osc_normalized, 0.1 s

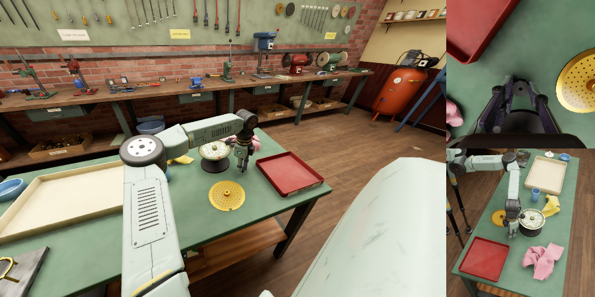R 569 -445 27, 0 1 -100, -39 92 1, 29. Base. Camera 224 -55 516, 63 -51 -59, -63 -78 0

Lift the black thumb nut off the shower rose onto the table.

[0.002, 0.002, -0.012, 0.000, 0.000, 0.000, 0.68, 0.000, 0.000, 0.000]
